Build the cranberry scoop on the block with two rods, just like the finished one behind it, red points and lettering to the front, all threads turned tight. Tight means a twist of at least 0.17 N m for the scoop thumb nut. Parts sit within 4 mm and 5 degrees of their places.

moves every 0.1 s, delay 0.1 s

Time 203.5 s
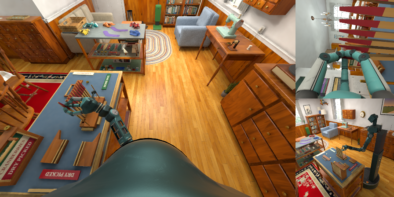C554 R390623326400498498499590457006t500493652i506504652m483510653e485646266

R501503500
R501507501500501500500
R501510502499501500500
R500510502498500500500
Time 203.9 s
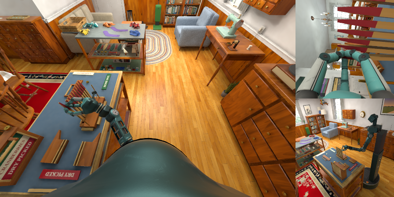C554 R390625327400498499499590457006t500493652i506504652m483510653e485646266

R500511504497500500500
R500511506497500500500
R501507504498500500500
hold
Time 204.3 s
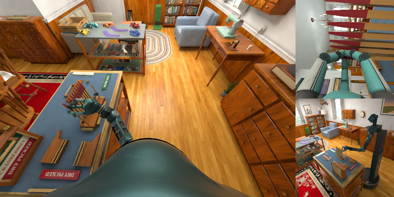C554 R390629329400498499499589454006t500493652i506504652m483510653e485646267

R500500500
hold
Rt500505497i493496495m510494495
R500500499t500502499i497499499m503498499
R500500498t500499500i501500500m499500500
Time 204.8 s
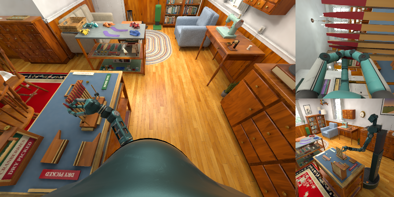C554 R390630329400498499499588453007t500493652i507504652m483510653e485646267

Rt500499500i501501500
R502500498t500498500i502501500m499501500
R509497498t500498500i502501500m498501500
R516493497501499499500t500498500
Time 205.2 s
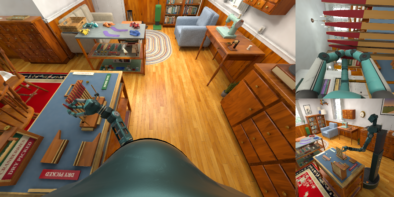C554 R392629328400498499499588453012t500490652i509505652m481511653e486646265

R520484490506496497500t500490500i509505499m494503499
R520477481511493494500t500486500i512507500m493504499
R513476468515490489500m495503499
R505479457518487483500m499501500
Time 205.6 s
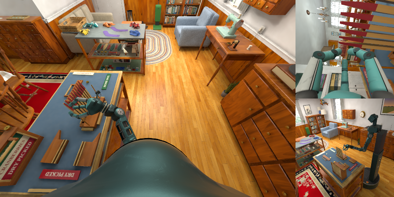C554 R399621319401509490512594467032t500478652i519511652m475515652e489647263

R498492450518486479500m502499500
R494506448516486477500m503498500
R492517447514487476500m504498500
R492523448513488476500
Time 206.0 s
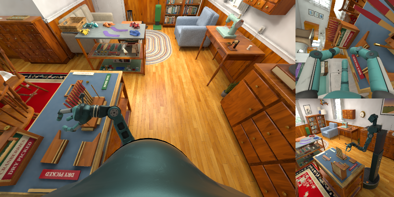C554 R398623297413544477546589496034t500476652i521512652m477513652e488647263

R492527449512489476500
R492528449511490477500
R492529449511490477500
R493530449511490477500
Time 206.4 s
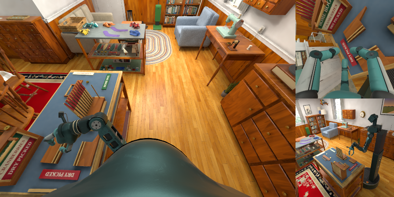C554 R395636274438575476573566519032t500476652i521512652m479512652e482647259

R495530449511491477500
R496529449511492477500
R497529448511492478500
R498528448511492478500
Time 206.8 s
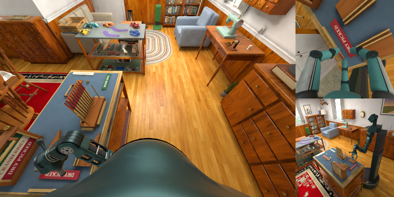C554 R394650252470594485586533538032t500476652i521512652m479512652e473645253

R499528449511493479500
R500528453511494481500
R501528467508496487500
R501526482504498494500
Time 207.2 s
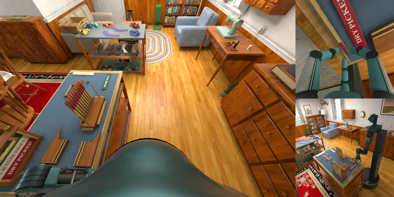C554 R395662233498600499588502548032t500476652i521512652m479512652e466643244

R502521494501499498500
R502513499
R500506500
hold
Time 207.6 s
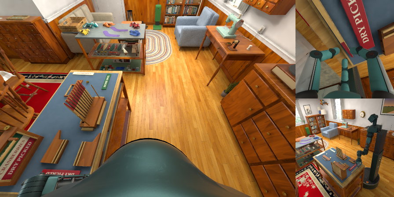C554 R395669231500600500587500549032t500476652i521512652m479512652e468644243

hold
hold
hold
hold
hold
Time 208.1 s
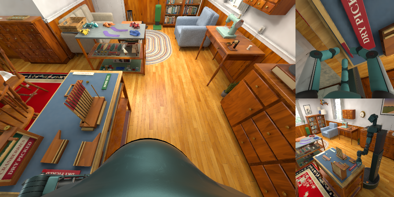C554 R395669231500600500587500549032t500476652i521512652m479512652e468644243

hold
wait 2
R500508501
R500516502
R501518501
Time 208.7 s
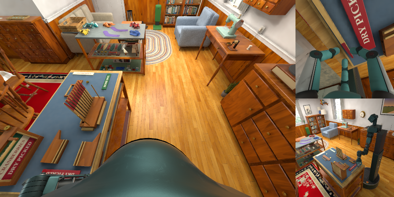C554 R395671232500600500587500549032t500476652i521512652m479512652e469644243

R500516500
R500510500
hold
hold
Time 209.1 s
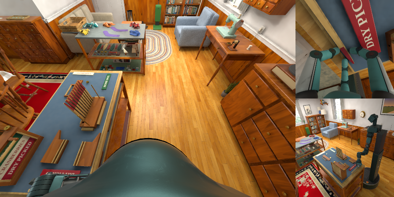C554 R395677232500600500587500549032t500476652i521512652m479512652e471645243

Rt500502500i498499500m502499500
Rt500504500i496498500m504498500
hold
Rt500504500i496498500m504497500
Rt500504500i496498500m505497500
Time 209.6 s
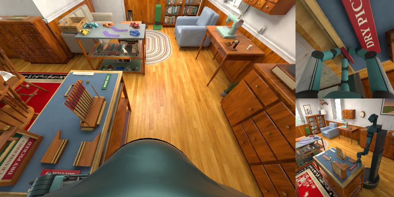C554 R395676232500600500587500549026t500480652i518510652m481511653e471645243

Rt500504500i496498500
Rt500504500i496498500m505497499
Rt500504500i496498500m506496499
Rt500504500i500500499
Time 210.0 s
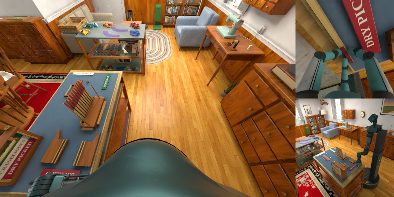C554 R395676232500600499587500549018t500484652i515509653m484509653e471645243

Rt500505500m505497500
Rt500505500i501500500m501500500
R500502501501500500500t500506500
Rt500506499
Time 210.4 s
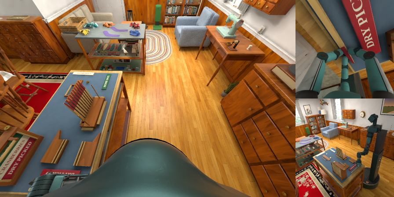C554 R395676232500600500587500549015t500488653i517510653m487508653e471645243

Ri499500500
Rt500504497i494497497m505497497
Rt500507496i490494495m509495495
Rt500508495i487493493m511493494
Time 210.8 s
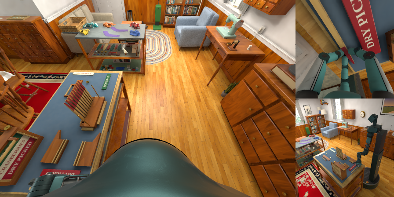C554 R395676232499600500587500549010t500490652i516509652m490506651e471645243

Rt500508496
Ri488494495m505497498
hold
R501501500
R501500500
R501492501
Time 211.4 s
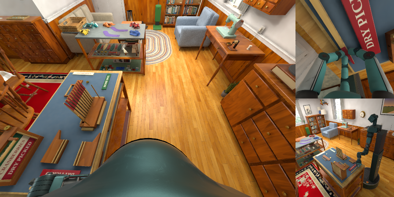C554 R395677232500600500587500549007t500492651i516509652m492504650e471645243

R500483503502498500500
R499479511507493502500
R498479520512488503500t501505497i487492493m505499498
R497483530517484504500t501505497i487492493m505499498
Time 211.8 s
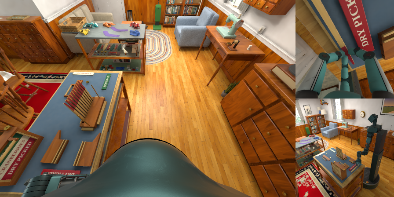C554 R395670236498600507583498555007t500492651i516509653m492504650e468644243

R497487536521481505500t501505497i488492493m505499498
R497487537522479505500t501505498i488492494m505499498
R496485536522479505500t501505498i488492494m505500498
R496483535523479505500t501505498i488492494m505500498
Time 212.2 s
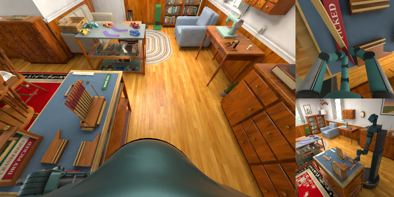C554 R393663251485593534565483574007t500492651i516509653m492504650e468644245

R497481534523479505500t501505497i488491493m505500498
R496478533523479504500t501505497i488491493m505500498
R496477533523479504500t501505497i488491493m505500498
R496476531524479504500t501505497i488491493m505501498
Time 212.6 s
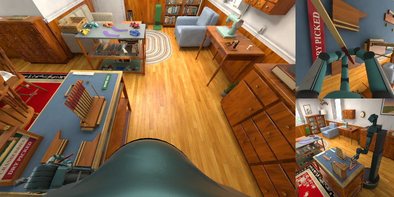C554 R391654267464575555542460582007t500492651i516509652m492504650e471645247

R497475531524480503500t501505497i488491493m505501498
R497474531524480503500t501505498i488491493m505501499
R496474530524480502500t501505498i488491493m505501499
R497473530525480502500t501505498i488491493m505501499
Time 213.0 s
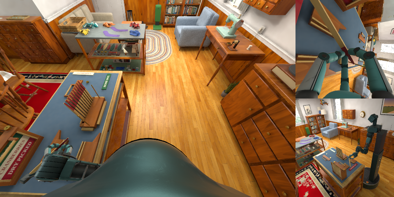C554 R389642281442551563521434572007t500492651i516509652m492504650e474646249

R497473529525481502500t501505497i488491493m505501498
R497473528525481501500t501505497i488491493m505501498
R497472528525481500500t501505498i488491493m505502498
R498472527526482500500t501505498i488490493m505502498
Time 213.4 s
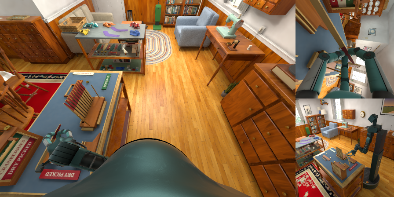C554 R387630293423527558504412547007t500492651i516509652m492504650e475646254

R498473526526482500500t501505498i488490493m505502499
R499475525526483499500t501505497i488490492m505502498
R500476524526483499500t501505497i488490492m505502498
R502478522527483498500t501505497i488490492m505502498
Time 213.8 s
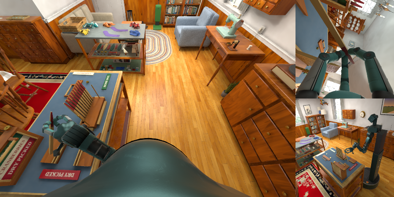C554 R386618304410508542496401510007t500492652i516509652m492504650e475645260

R503481521527483498500t501505498i488490493m505503499
R506487520526484498500t501505498i488490493m505503499
R510494518526484497500t501505498i488490493m505503499
R513503515526484497500t501505498i488490493m506503499
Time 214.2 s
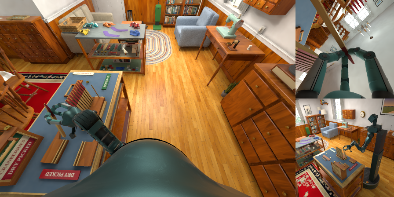C554 R388611313402499520495405470007t500492652i516509652m492505650e477644267

R514512513524486497500t501505498i488490493m506503499
R506518514517491498500t501505497i488490493m506503498
R497520515509496499500t501505497i488490493m505503498
R493516512t501505497i488490493m505503498
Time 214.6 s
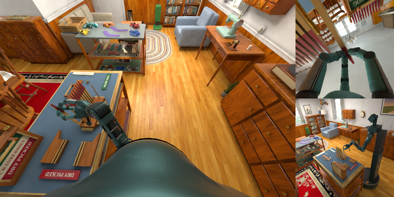C554 R391616318400499502500418443007t500492652i516509652m492505650e481645268

R494511508t501505498i488490493m505503499
R497505503t501505498i488490493m505503499
Rt501505498i488490493m505503499
Rt501505497i488489493m506503498
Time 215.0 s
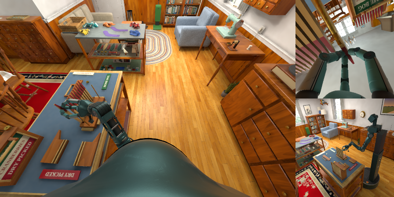C554 R389620321400499501500419442007t500492652i516509652m492505650e481644268

Rt501505497i488489493m506503498
Rt501505497i488489493m505503499
Rt501505498i488489493m505503499
R500501501t501505498i488489493m505503499
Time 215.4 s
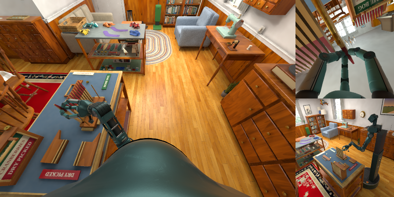C554 R389620321400499502500419442007t500492652i516509652m492505650e481645268

R501505501501501499500t501505498i488489493m506503499
R502509500502502499500t501505497i488489493m505503498
R502507499t501505497i488489493m505503498
Rt501505497i488489493m505503498
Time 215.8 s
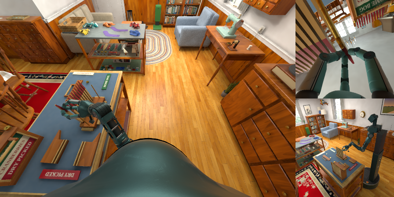C554 R390623321400500503498420440007t500492652i516509652m492505650e482645266

Rt501505498i488489493m505503499
Rt501505498i488489493m505503499
Rt501505497i488489493m505503499
Rt501505497i488489493m506503499
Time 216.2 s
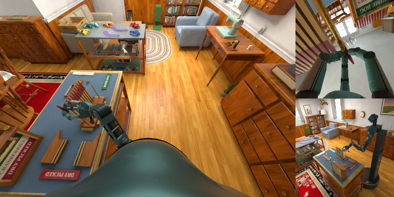C554 R390623321400500503498420440007t500492652i516509652m492505650e482645266

Rt501505497i488489493m506503499
R500502501t501505498i488489493m505503499
R500505501500501499500t501505498i488489493m505503499
R500507501t501505497i488489493m505503498
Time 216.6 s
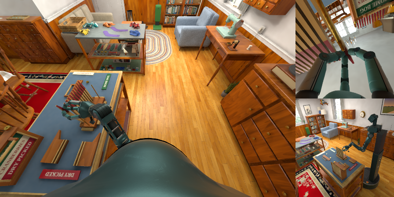C554 R390624322400500503498420440007t500492652i516509652m492505650e482645266

R500508501499500500500t501505497i488489493m506503498
R500512503498500500500t501504497i488489493m506503498
R500514504498500499500t501504498i488489493m506503498
R500514504497500499500t500506497i489494495m506497497
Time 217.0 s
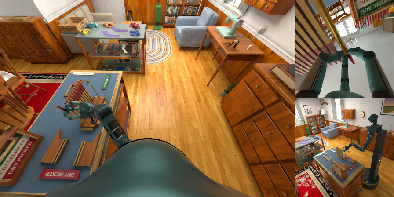C554 R390627323400501504497419441001t500493651i509505649m492504650e483646266

R500511504497500500500i497498499
Rt500499502i505503505m497502503
R501502500t500501502i502501504m500500503
Rt500503501
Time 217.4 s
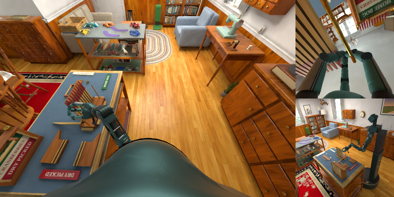C554 R390630324400501504497417444003t500493652i510506651m491505651e483646266

Rt500503500i497498501m504498501
Ri496497500m505497500
Ri495497500
Rt500503499i497499499m504498498
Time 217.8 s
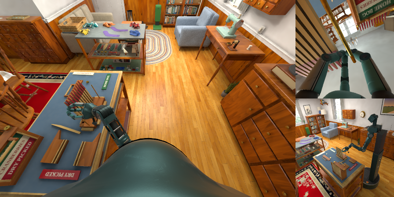C554 R390631324400501504497417444000t500493654i509505653m493504654e484646265

Rt500506497i495497497m507496496
Rt500506497
Ri495497497
Rt500506497i495497497m507496496
hold
R507496500t500505497
R515491500m506496496
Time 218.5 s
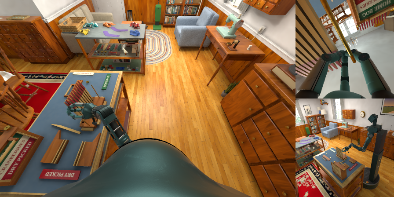C554 R391630324400501504497417444000t500493654i508504653m493504654e484646265

R522482502500501500500t500501498i498499498m502499497
R527473504500502500500t500491499i506503499m493504499
R530462509500505500500t500483500i512507500m486508500
R531455512500507500500t500484500i513507500m486508500
